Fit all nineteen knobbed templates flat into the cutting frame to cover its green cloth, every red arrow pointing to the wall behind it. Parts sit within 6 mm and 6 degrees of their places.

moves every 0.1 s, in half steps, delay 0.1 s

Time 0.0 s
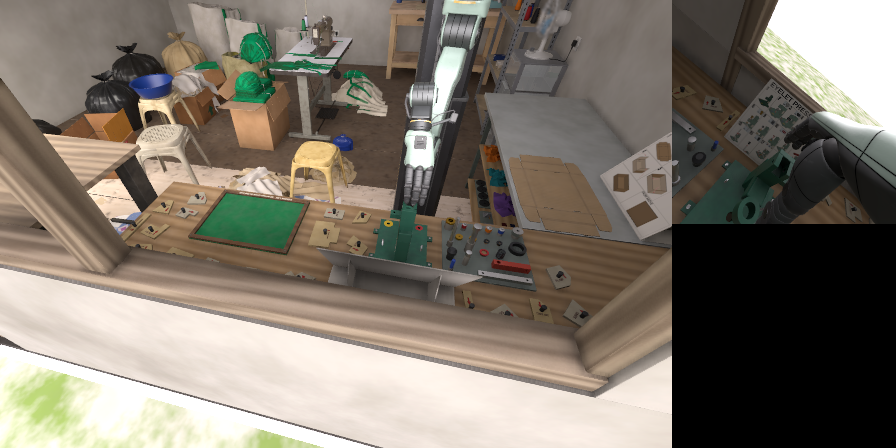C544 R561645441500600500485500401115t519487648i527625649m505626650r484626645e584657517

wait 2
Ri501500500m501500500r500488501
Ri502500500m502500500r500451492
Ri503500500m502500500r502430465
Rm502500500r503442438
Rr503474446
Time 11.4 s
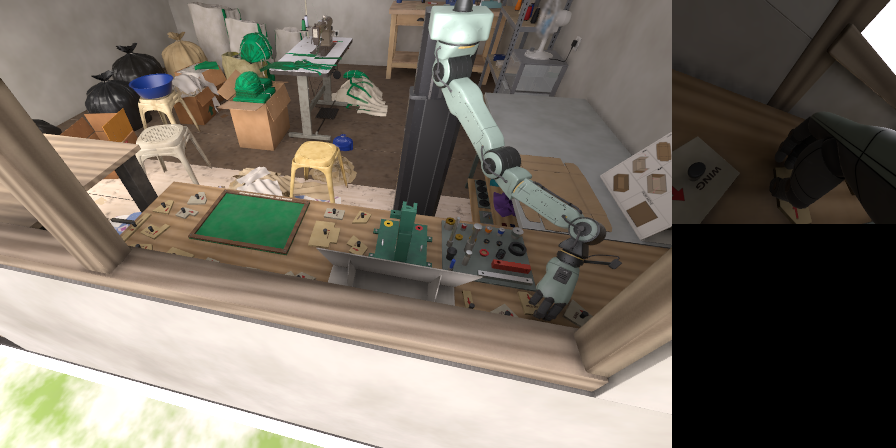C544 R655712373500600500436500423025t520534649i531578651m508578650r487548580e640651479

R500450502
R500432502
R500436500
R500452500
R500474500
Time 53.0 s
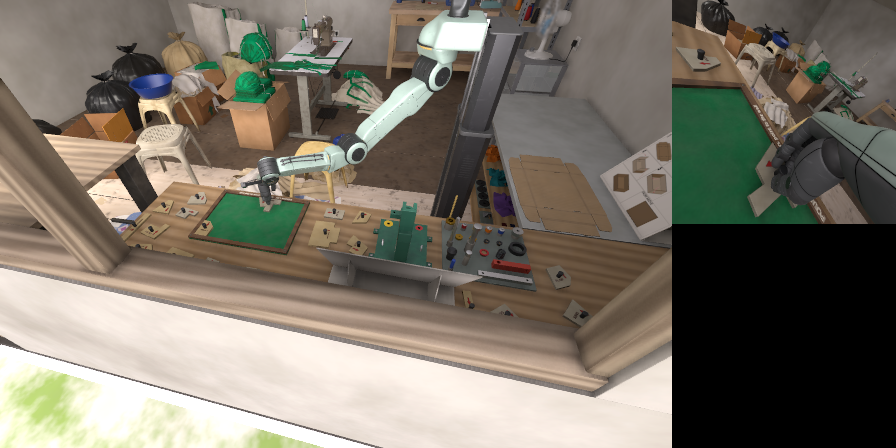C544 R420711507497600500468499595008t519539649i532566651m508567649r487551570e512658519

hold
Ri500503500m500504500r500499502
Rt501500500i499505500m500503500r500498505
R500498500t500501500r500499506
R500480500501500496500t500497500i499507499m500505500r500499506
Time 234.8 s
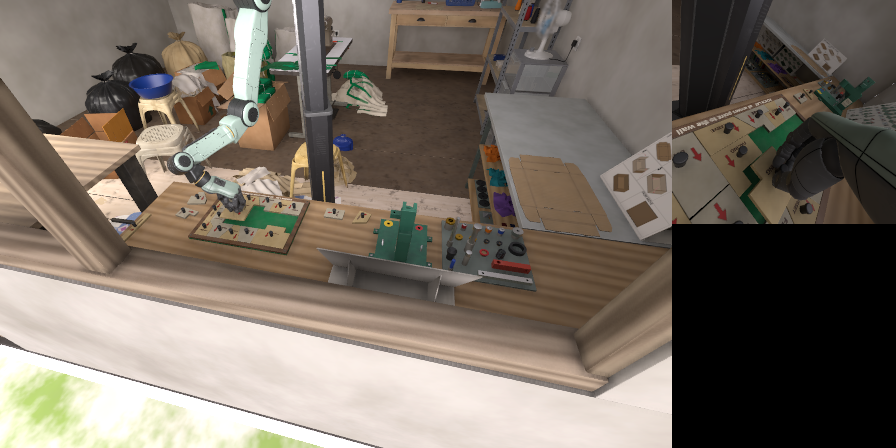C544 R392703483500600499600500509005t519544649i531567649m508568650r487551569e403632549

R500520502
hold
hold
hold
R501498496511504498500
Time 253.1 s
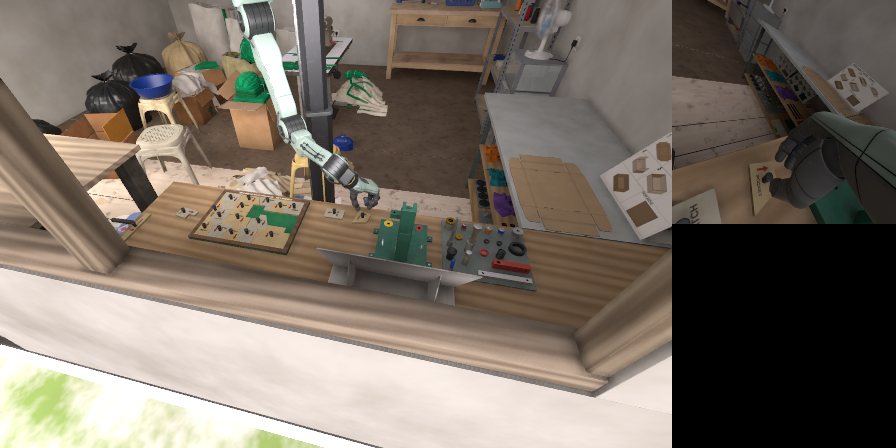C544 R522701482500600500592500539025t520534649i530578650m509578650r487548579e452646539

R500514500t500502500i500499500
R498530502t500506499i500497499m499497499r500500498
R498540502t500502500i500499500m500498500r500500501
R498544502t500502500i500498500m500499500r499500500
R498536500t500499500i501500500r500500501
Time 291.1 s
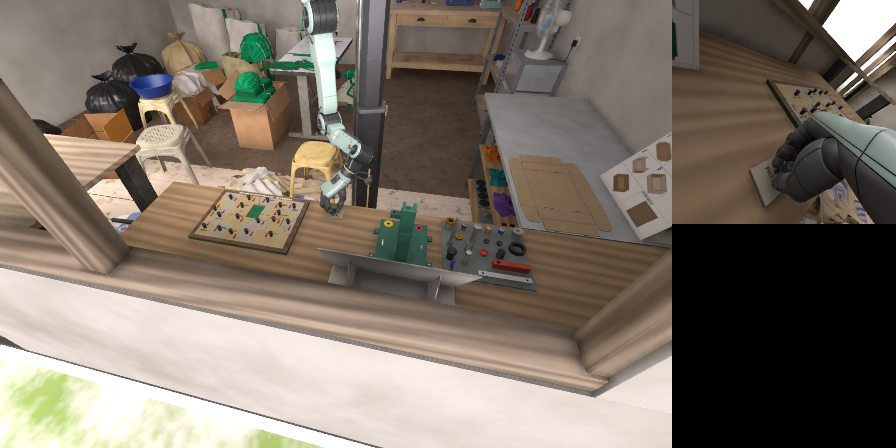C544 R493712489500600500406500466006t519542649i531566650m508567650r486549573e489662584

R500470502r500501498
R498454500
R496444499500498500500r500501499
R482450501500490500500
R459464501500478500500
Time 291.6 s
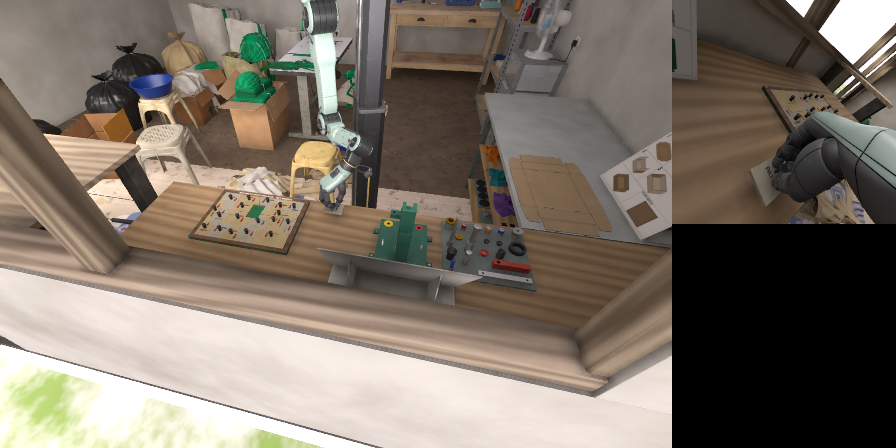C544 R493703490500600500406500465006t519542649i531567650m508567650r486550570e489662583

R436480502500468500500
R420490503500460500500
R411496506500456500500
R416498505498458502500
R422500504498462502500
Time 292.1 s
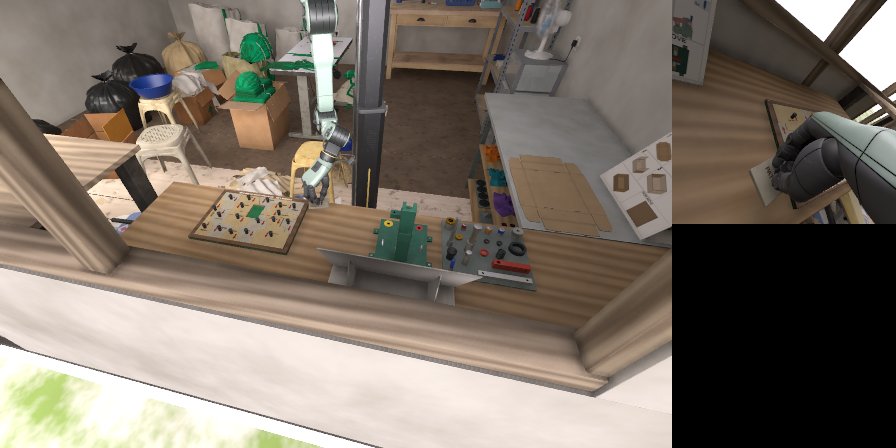C544 R475698490501600501422501437006t520542649i531567650m508567650r486551570e484663594

R426500504498464502500
R426500502498462502500
R426502502500462502500
R426502504500462500500
R426500504498462500500
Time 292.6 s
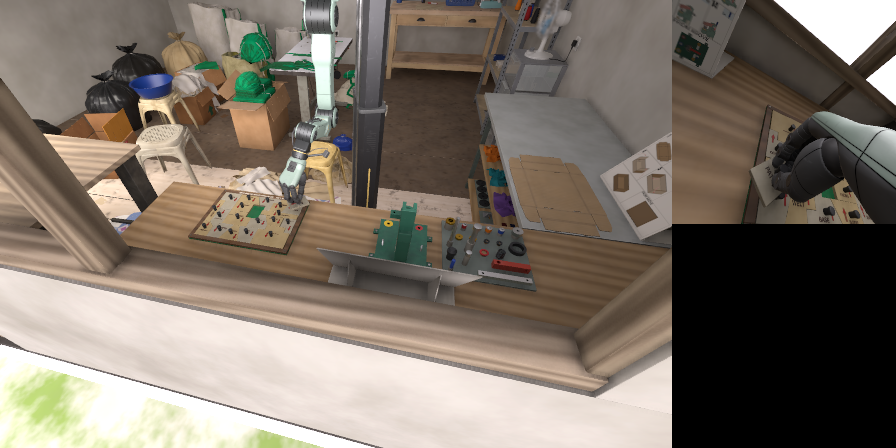C544 R454698491500600501450501413006t519542649i531567650m508567650r486551570e485663600

R426498502498462502500
R426500502500460502500
R422500504500460502500
R418500505500456502500
R416500505500452502500
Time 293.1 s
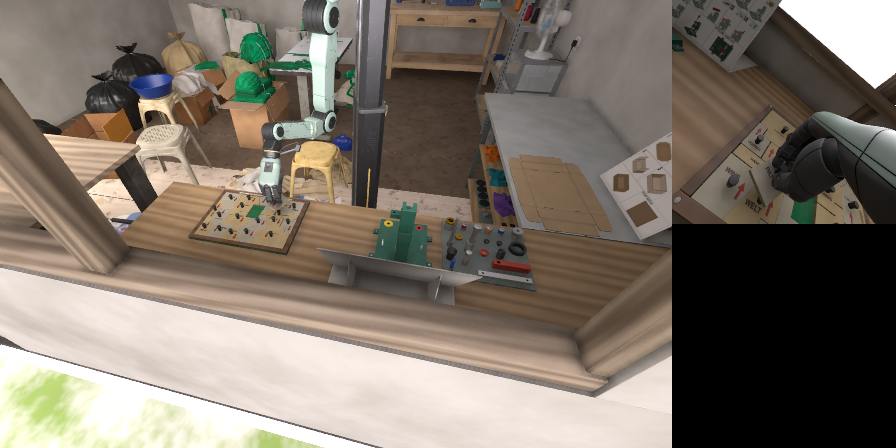C544 R433698492501600500487500401006t520542649i531567650m508567650r486551570e480663591

R416504503500454500500
R418508503502456500500
R434518504502462502500
R459530502500476500500
R482536501500488500500
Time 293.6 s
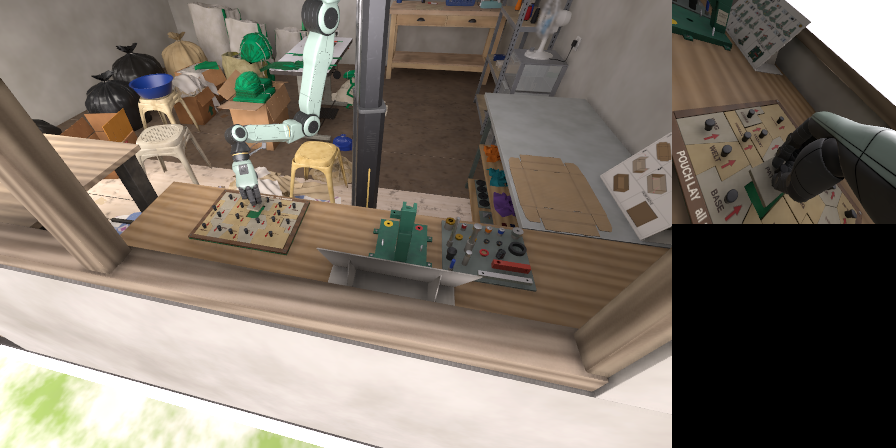C544 R411700493500600500529500404006t519542649i531567650m508567650r486551570e461659577

R494534501
R500526502
R502512500
hold
R500500500
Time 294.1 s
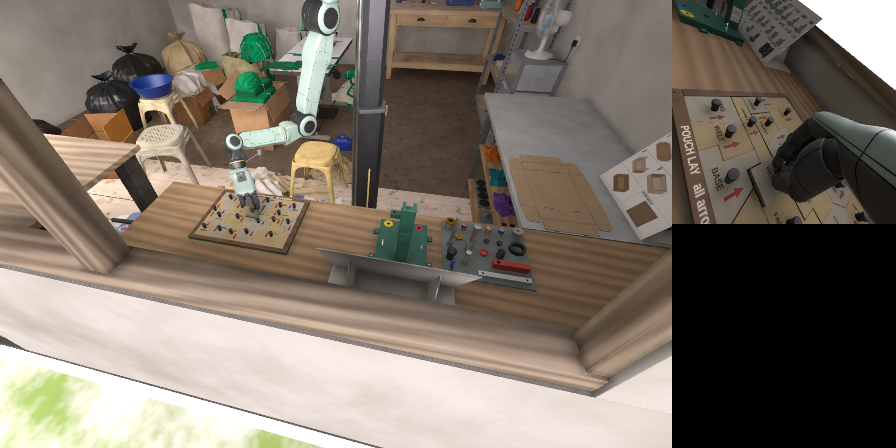C544 R409708493500600500534500406006t519542649i531567650m508567650r486551570e459658575

hold
R498498498505500493500
R493496493512500482500
R491498492512500480500
R494504497
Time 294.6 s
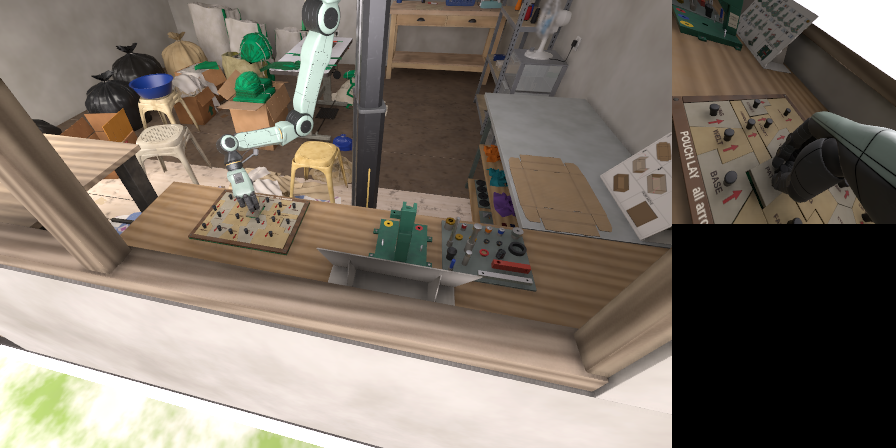C544 R408707492509600505534502406006t519542649i531567650m508567650r486551570e455656572

R498506500
R500504500500502500500
R500502500
R496504499
R496504499500500502500
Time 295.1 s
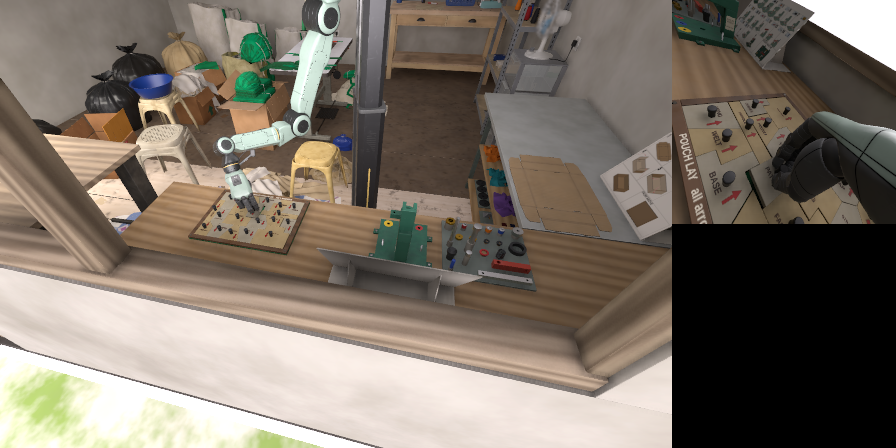C544 R408709492511599507533503406006t519542649i531567650m508567650r486551570e452655570

R500504502497500507500
R504506503492500513500
R504508503491500515500
R504508503494500511500
R502506500
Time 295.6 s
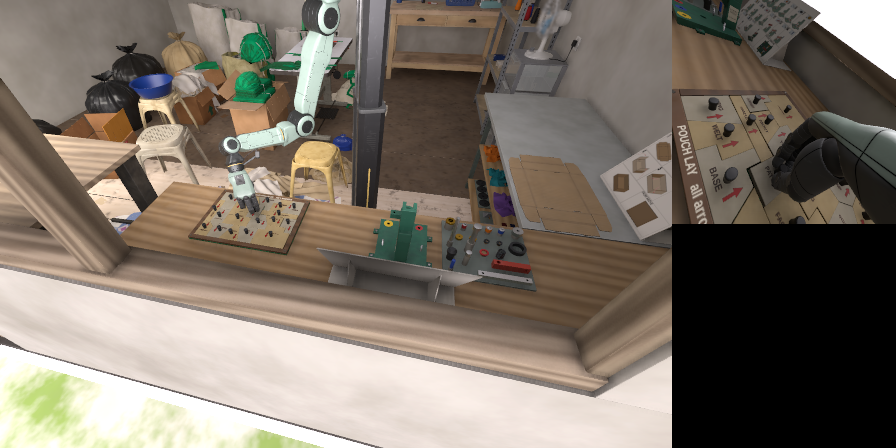C544 R408710493503600502533501406006t520542648i531567651m508567650r486551570e456657573

R500504500
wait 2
Rt501503499i500498499m500499499
Rt501500500i500499500m500499500
Rt500499500i500501500m500501500
hold
R500502500t500499500i500502500m500502500
Rt500499500i500502500m500502500
Rt500497500i500505500m500504500
hold
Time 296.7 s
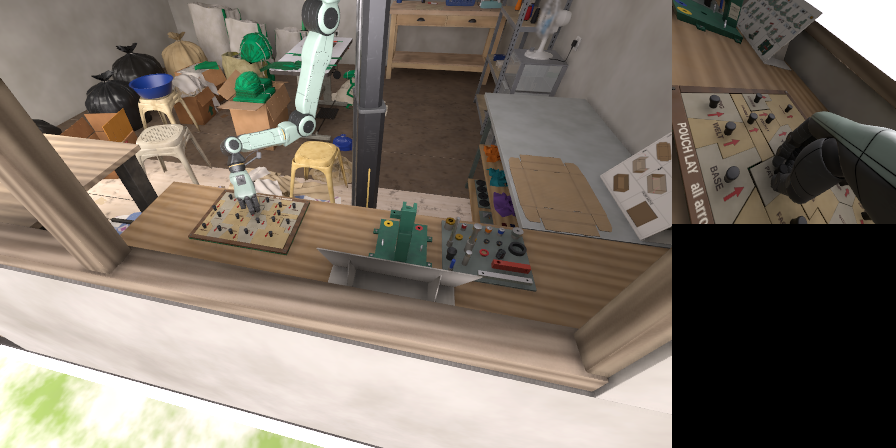C544 R408711493502600501533500406010t520540649i531569650m508569649r486551570e458657574

Rt500497500i500505500m500502500
hold
R500488500500500502500t500495500i499507500m500503500r500499503
R500468500497500504500t499492500i499509500m500506500r500498506
R492442500t499496500i500504500m500504500r500499506
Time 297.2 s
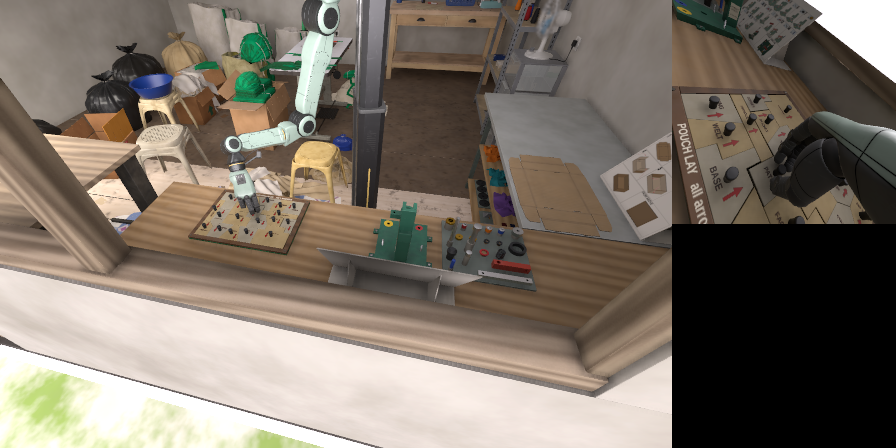C544 R408709493501600501533500406021t520535649i531577650m508574649r486550571e458657574

R477420504500504500500t500496500i500503500m500506500r500499506
R457406504500508500500t500497500i500502500m500506500
R438402507500510500500r500500503
R431404508500512498500t500499500
R436416506502510498500r500500501
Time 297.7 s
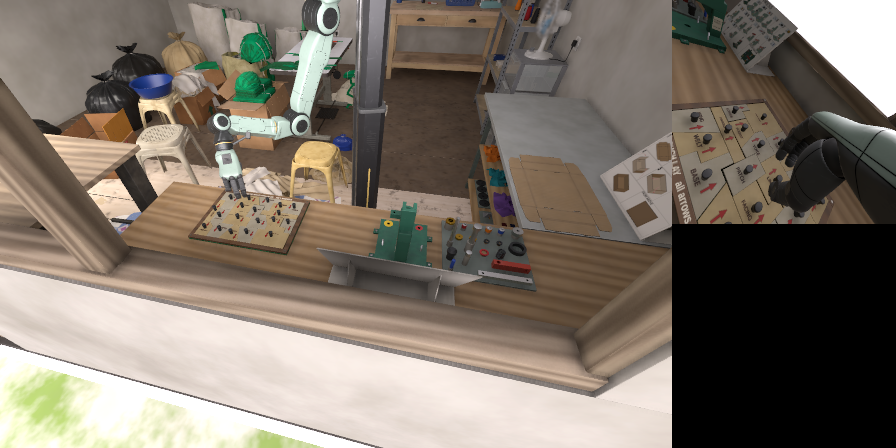C544 R397685494500600499527499404034t519529649i530582650m508582649r486549579e451655572

R448432505502508500500
R463452503500506500500
R479472502
R492488500
hold
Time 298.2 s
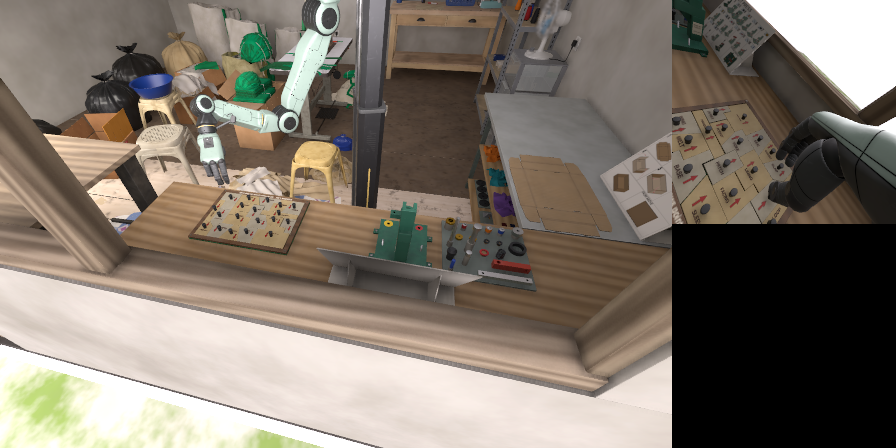C544 R387671495501600500522500402034t519529649i530582650m508583649r486549580e440649567

hold
hold
hold
hold
hold
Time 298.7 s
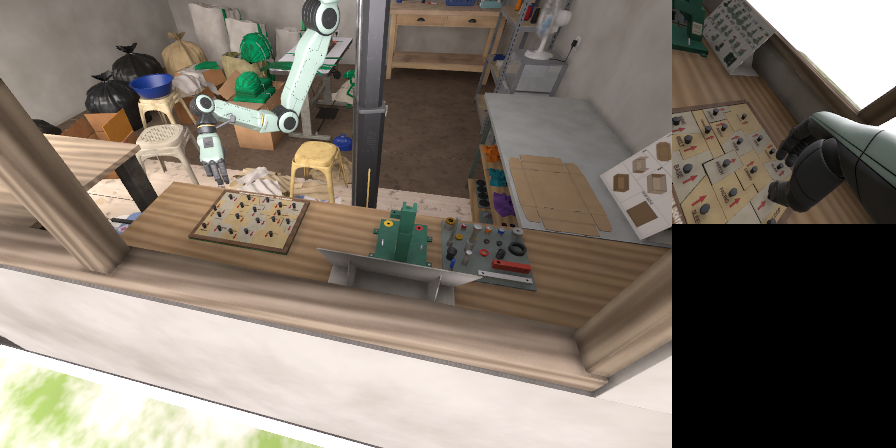C544 R387671495500600500522500402034t519529649i530582650m508583649r486549580e440649567

hold
hold
hold
hold
hold
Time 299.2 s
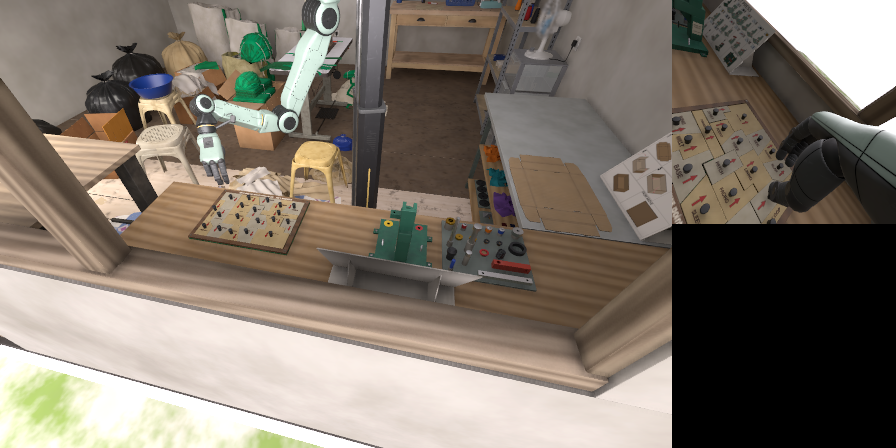C544 R387671495500600500522500402034t519529649i530582650m508583649r486549580e440649567

done
